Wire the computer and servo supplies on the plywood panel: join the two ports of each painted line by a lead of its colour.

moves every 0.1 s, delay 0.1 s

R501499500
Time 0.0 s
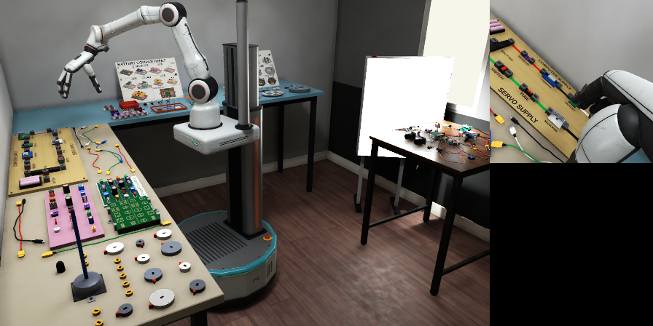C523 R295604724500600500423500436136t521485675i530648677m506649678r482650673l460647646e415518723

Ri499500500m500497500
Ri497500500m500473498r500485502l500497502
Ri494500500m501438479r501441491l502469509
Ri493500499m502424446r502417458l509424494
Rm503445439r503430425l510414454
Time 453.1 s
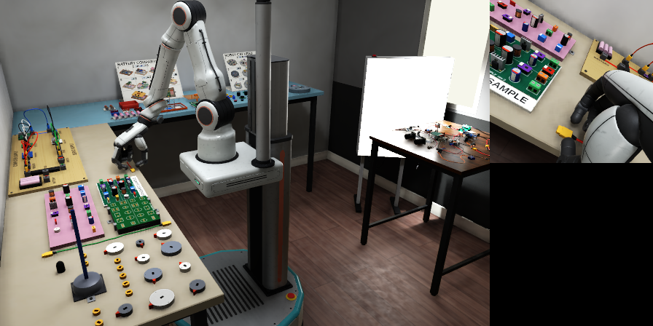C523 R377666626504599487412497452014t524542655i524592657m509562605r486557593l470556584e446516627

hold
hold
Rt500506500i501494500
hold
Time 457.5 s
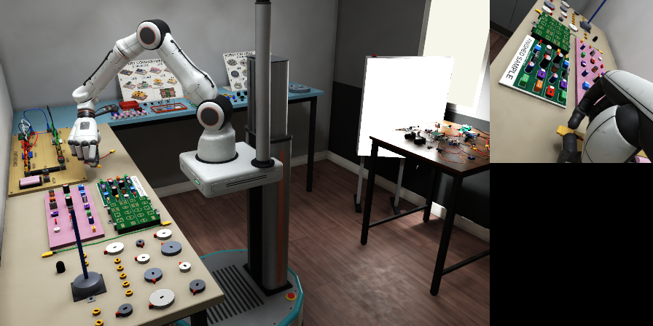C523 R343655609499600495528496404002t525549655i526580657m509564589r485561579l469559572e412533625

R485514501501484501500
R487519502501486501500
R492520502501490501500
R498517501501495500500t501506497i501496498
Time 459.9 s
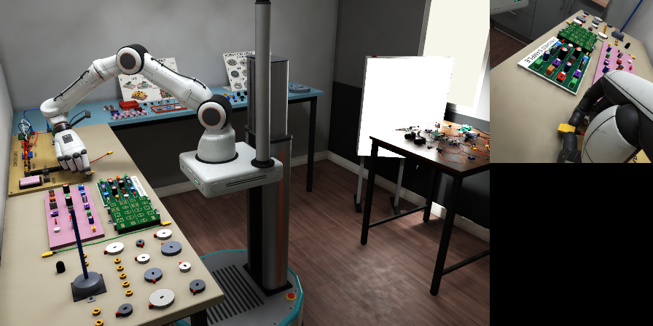C523 R337663610518598508549498413001t525550654i526581656m509564589r486561580l469559572e395552621

hold
Rm500501499r500501499l500501499
hold
R502498500
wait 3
R501488500499500501500
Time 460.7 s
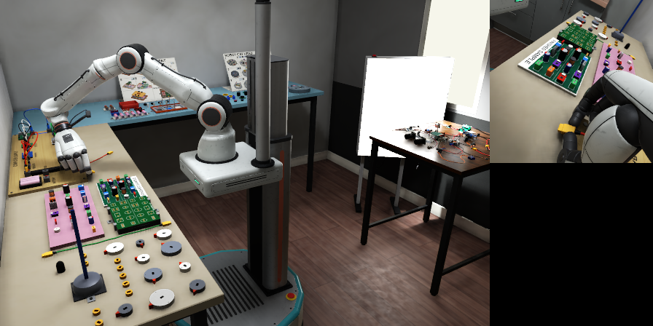C523 R337663610518598508549498413001t525550654i526581656m509564589r486561579l468560572e395552621

R501476500498500503500
R498468501495500508500
R495467501493500512500
R488472502491500514500
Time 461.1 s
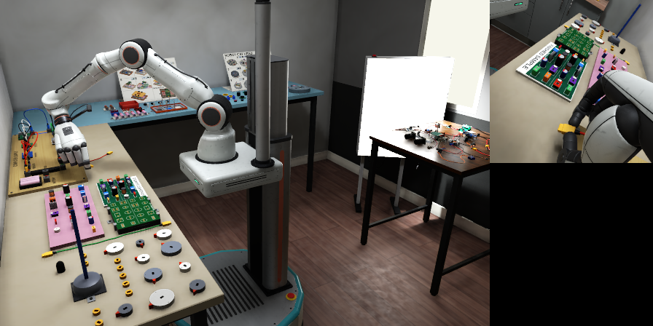C523 R335651610507600501549498413001t525550654i526581656m509564589r486561579l468560572e402543622

R483480502490499515500
R480488502490500515500
R479491501491500515500
R478492501491500516500
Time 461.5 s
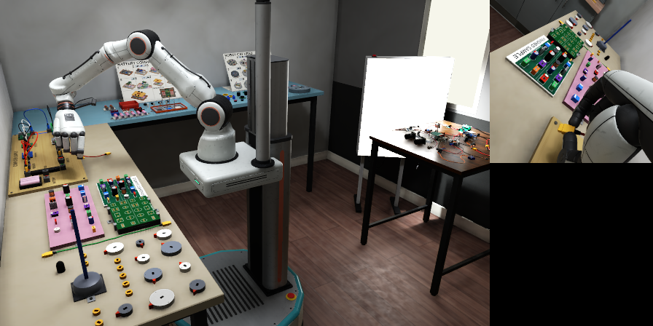C523 R327645610487598488550496413001t525550654i526581656m509564589r486561579l468560572e406539626

R478493501491500516500
R477495502491500517500
R477497501491500516500
R477497501491501516500
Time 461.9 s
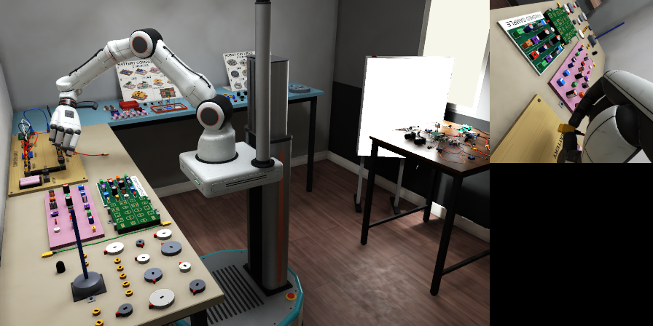C523 R314642609463589473552496414001t525550654i526581656m509564589r486561579l468560572e406539629

R477497501491501517500
R477499501491501517500
R476501501491501517500
R475503500492501517500
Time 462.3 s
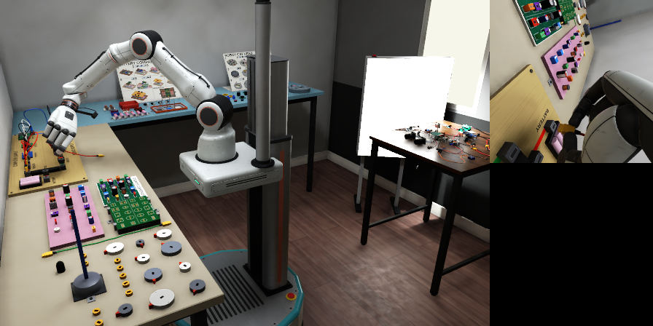C523 R302641609442572462552496414001t525550654i526581656m509564589r486561579l468560572e404542633

R476506500492501517500
R481514500493501514500
R486522500495501510500
R493522499497501506500
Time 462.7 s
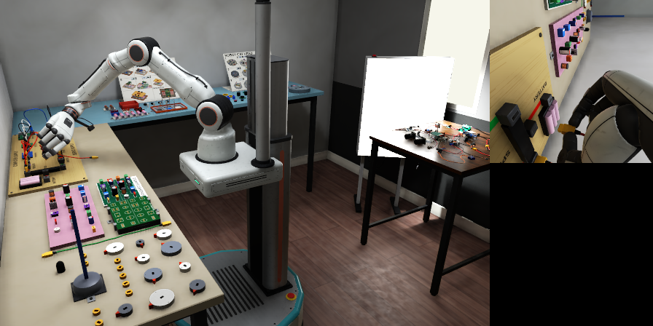C523 R292645609430557456551497414001t525550654i526581656m509564589r486561579l468560572e399550636

R500517500499500503500
R503509500500500502500
hold
hold
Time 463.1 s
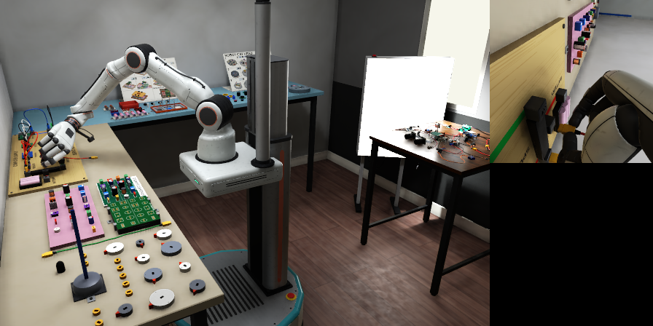C523 R291651609427552456551498414001t525550654i526581656m509564589r486561579l468560572e397553637

hold
hold
R501501499500500499500
R501503499500499499500
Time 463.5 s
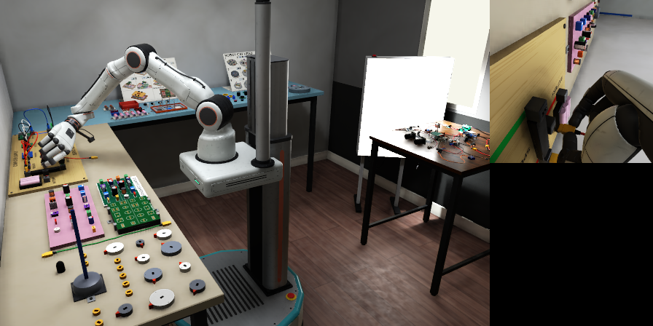C523 R291652608428553456551498414001t525550654i526581656m509564589r486561579l468560572e397554637

R502504500
R502503500
R502503500
R501503500
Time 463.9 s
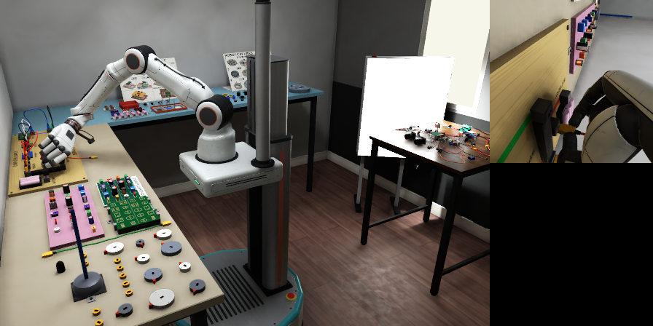C523 R291654608428553455552498415001t525551653i526581656m509564589r486561579l468560572e397555637

R501502500
hold
hold
R502502500
